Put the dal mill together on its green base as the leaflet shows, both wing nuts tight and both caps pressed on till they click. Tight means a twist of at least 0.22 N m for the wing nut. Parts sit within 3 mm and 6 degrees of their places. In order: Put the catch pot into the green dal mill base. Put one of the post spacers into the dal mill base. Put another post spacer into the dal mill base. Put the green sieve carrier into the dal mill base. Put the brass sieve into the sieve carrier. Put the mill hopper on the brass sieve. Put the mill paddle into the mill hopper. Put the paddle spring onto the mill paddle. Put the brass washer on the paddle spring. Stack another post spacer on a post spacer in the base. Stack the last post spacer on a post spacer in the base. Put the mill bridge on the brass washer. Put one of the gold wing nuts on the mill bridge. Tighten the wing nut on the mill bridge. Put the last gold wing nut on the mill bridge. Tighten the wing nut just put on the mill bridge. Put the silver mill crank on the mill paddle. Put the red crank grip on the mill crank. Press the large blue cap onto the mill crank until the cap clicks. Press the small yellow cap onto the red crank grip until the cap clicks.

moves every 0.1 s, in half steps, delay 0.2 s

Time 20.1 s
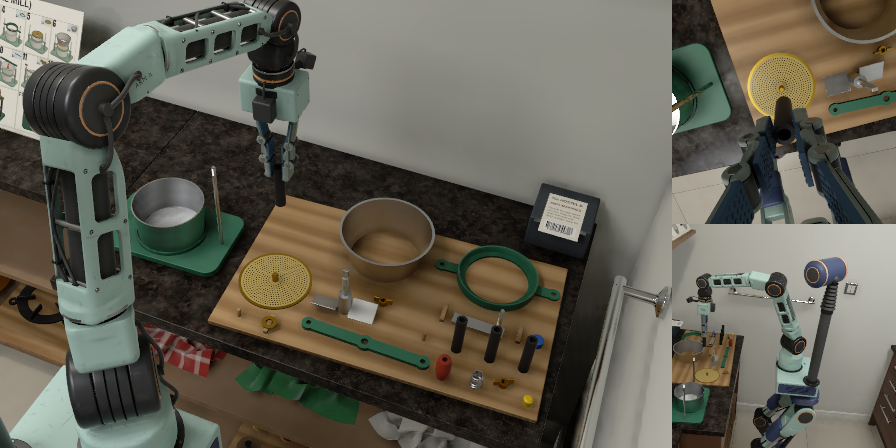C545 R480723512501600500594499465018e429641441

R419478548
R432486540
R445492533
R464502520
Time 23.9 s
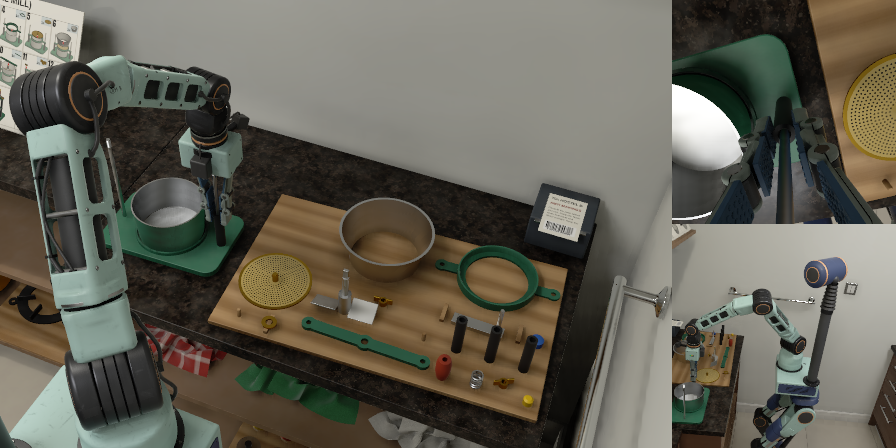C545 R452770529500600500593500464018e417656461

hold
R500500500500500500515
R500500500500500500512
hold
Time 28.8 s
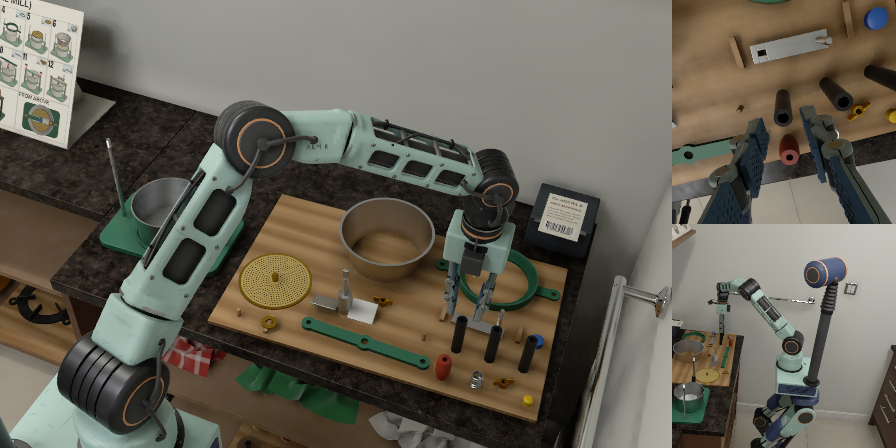C545 R561763468500600500594500465033e479664455

R500524500
R502518498
R500512500
R500508500
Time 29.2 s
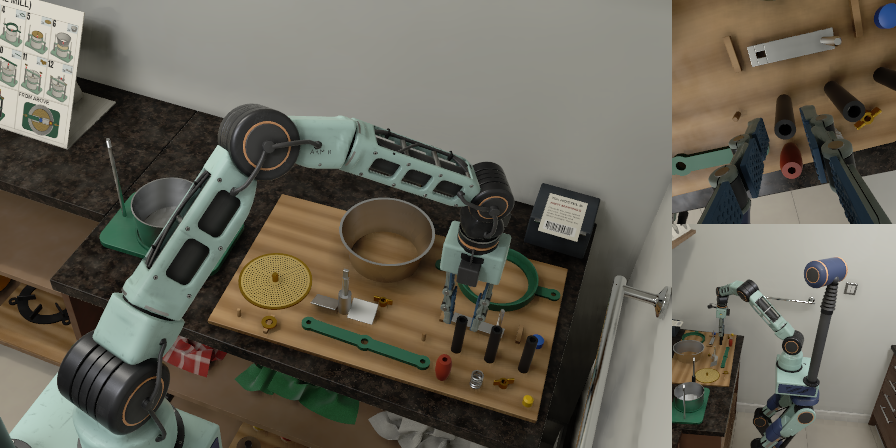C545 R561769468500600500593500465033e480667457

hold
hold
R500500500500500500467
hold
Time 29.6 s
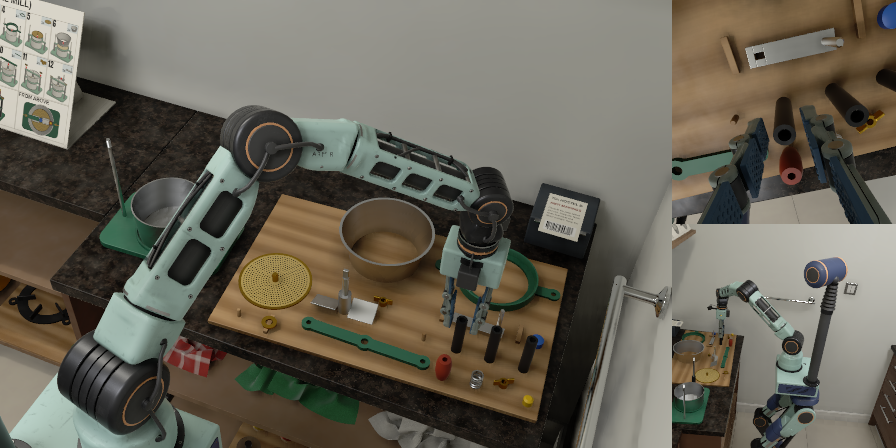C545 R561771468500600500594500465033e480667457

hold
hold
hold
hold
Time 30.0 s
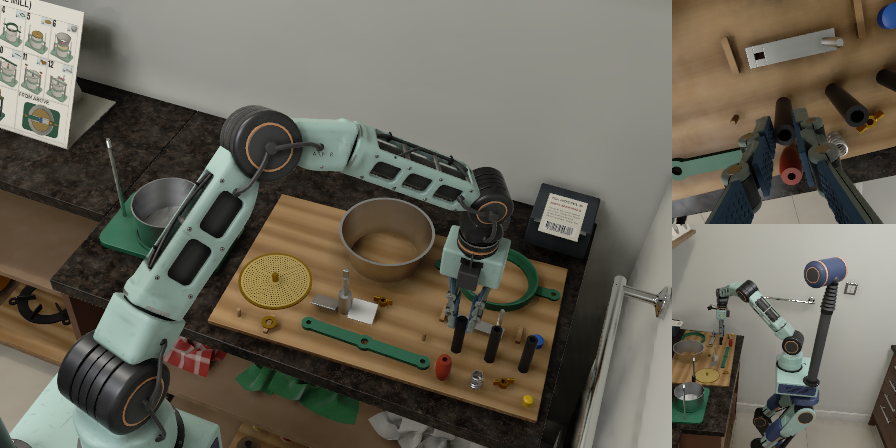C545 R561771468500600500594500465019e480667457

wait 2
R500480500e492496503
R498460500
R489440505
R477426511
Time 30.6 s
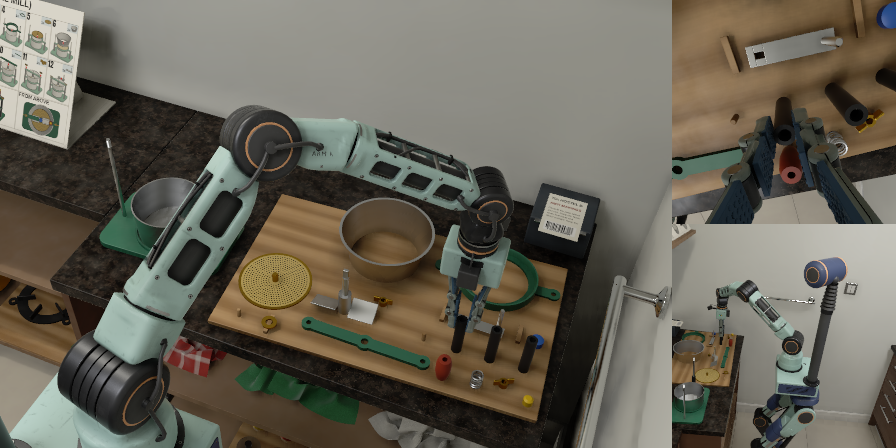C545 R561770468500600500593499464018e480667457

R456422523
R436428534
R422440539
R414446542e427462493
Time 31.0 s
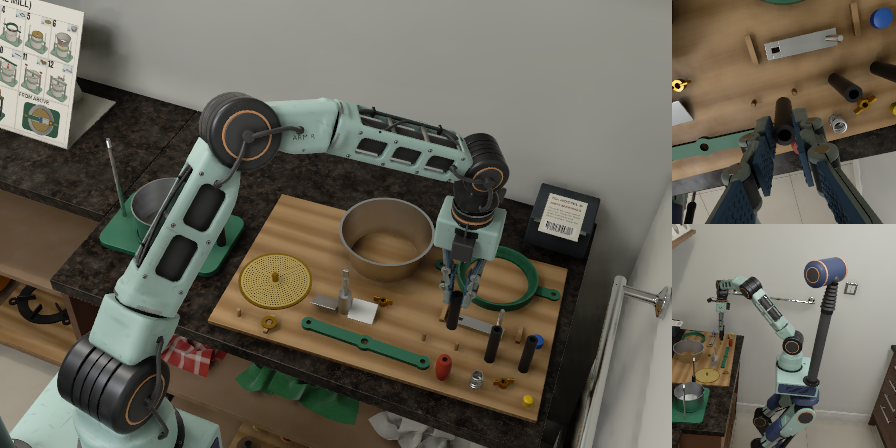C545 R555755471501600500594499465018e472659454

R413456545
R409462549
R407466547
R407468547
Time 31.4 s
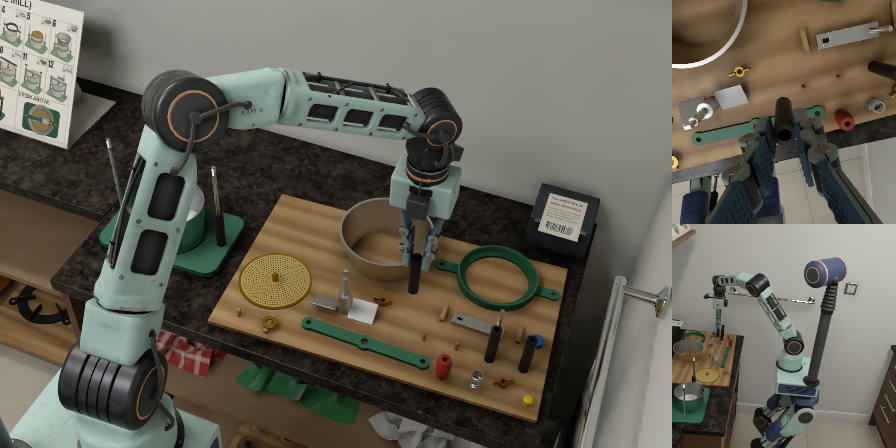C545 R537743480501600500594499465018e456650452

R405470550
R405472550e449482480
R405474548e451486482
R407474549500500500500
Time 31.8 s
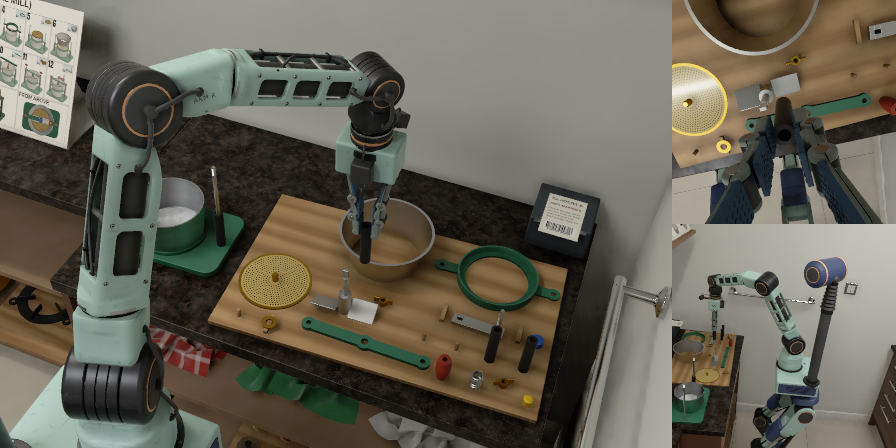C545 R516735490501600500594499465018e443644446

R407472549
R405472550
R407474547
R405474550
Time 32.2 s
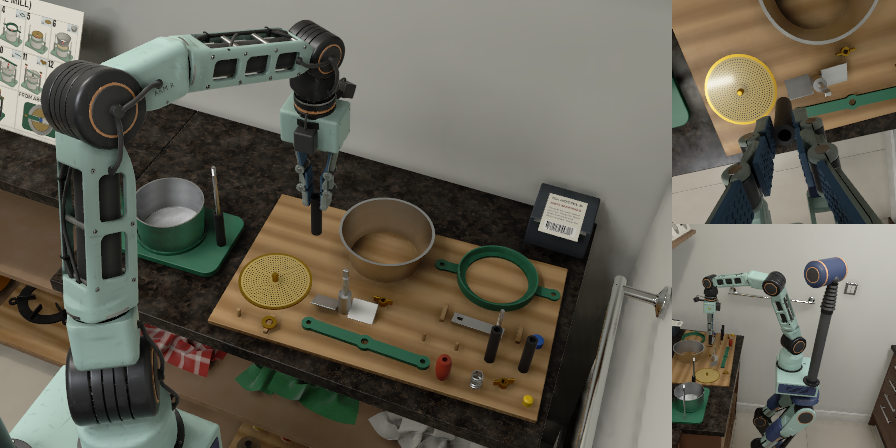C545 R495729501501600499594499465018e434641441

R405472550
R405474550e470504504
R405474548e469508510
R405474550e471510511
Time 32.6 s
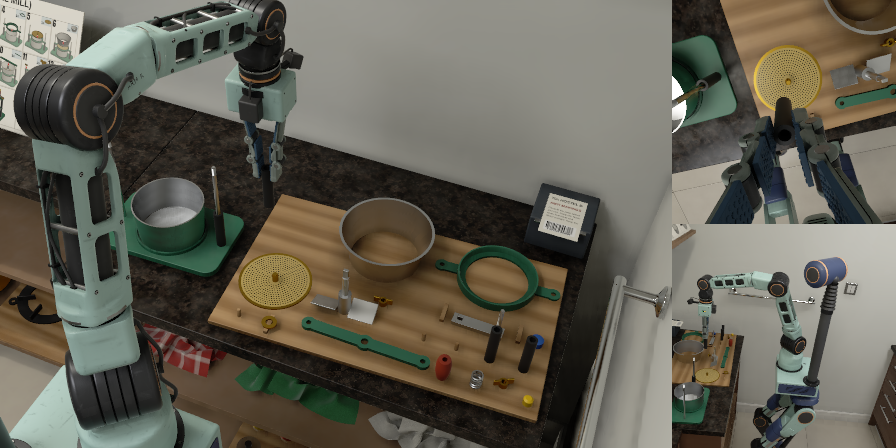C545 R475723511501600499594498465018e428640438

R407474549e472510517
R407474549e470514520
R405476548e471518524
R405476548e471520528
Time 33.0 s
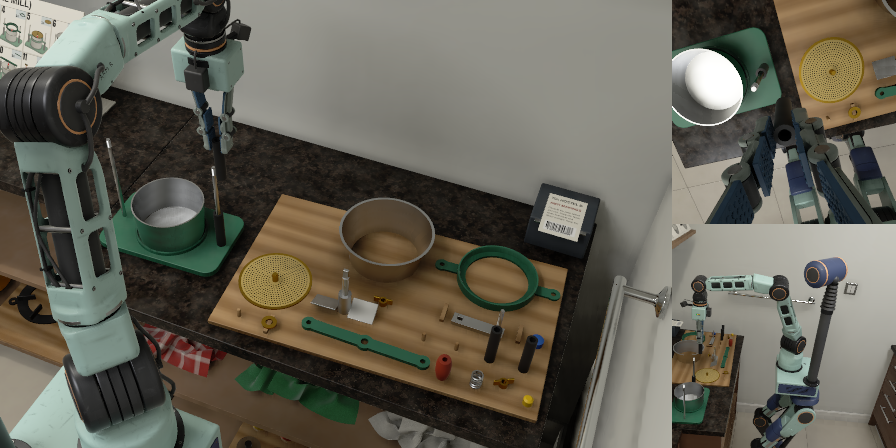C545 R454717522501600499594499465018e421642441

R405478548e472524532
R405480550e470530536
R405486550
R405492550
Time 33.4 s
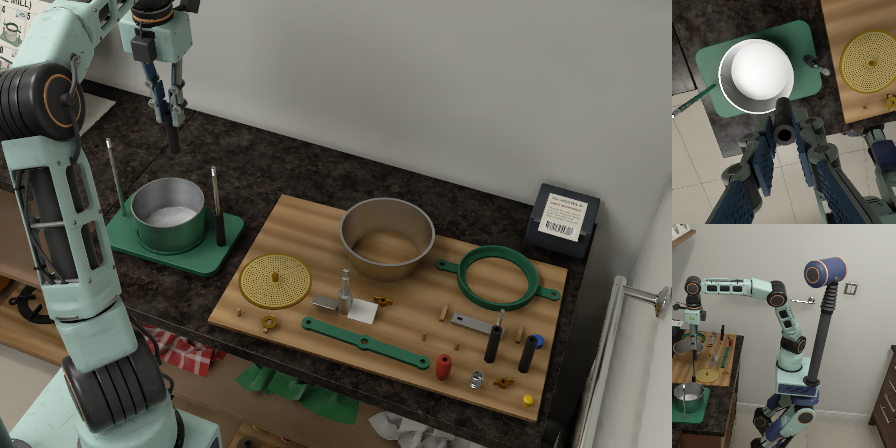C545 R433712533501600499594499465018e414647447

R407502547
R417512544
R436526534
R458534521
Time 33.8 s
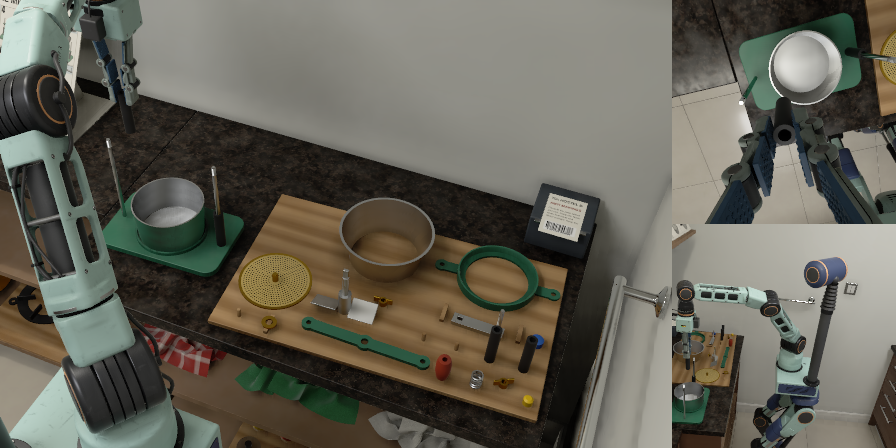C545 R412710543501600498594498465018e408656458

R479530511
R494522503
R500512500
R500502500
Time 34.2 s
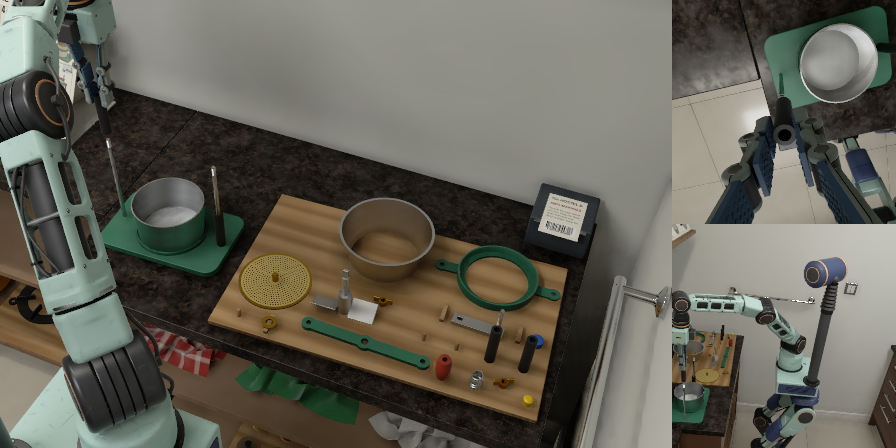C545 R401716548501600498594499465018e405662463

hold
hold
hold
R500504500
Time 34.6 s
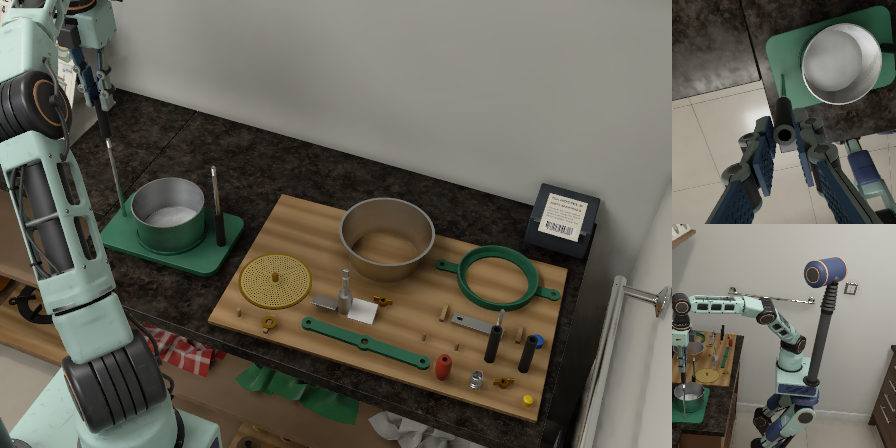C545 R401718548501600499594499465018e404661462

R500506500
R500506500
R500506500
R500508500
R500510500
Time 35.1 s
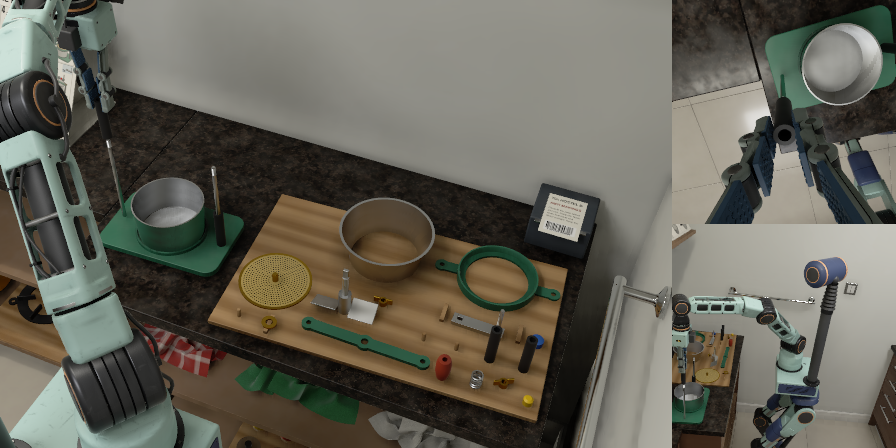C545 R401719548501600499594499465018e404661462

R500510500
R500510500
R500506500
hold
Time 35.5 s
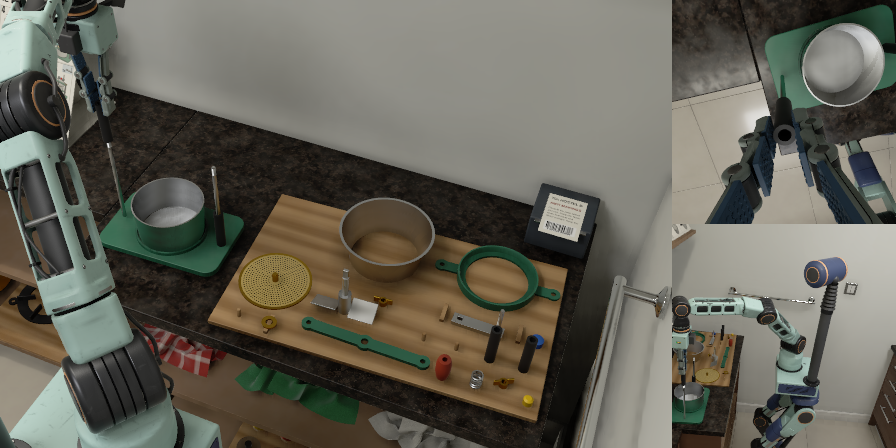C545 R401721548501600499594499465018e404661462

hold
R500522500
R500546500e486506498
R498570500e482508498
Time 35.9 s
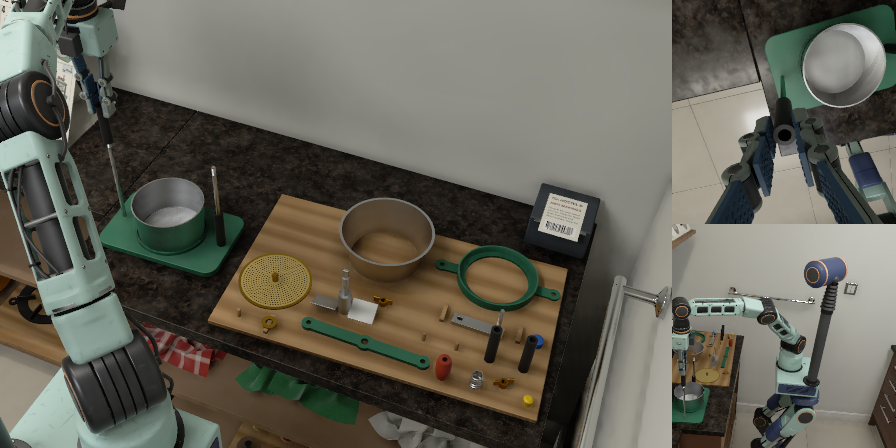C545 R401721548501600499594499465018e404661462

R498582500e484508500
R500590500e484510504
R500592500500500502500e485514508
R500590500
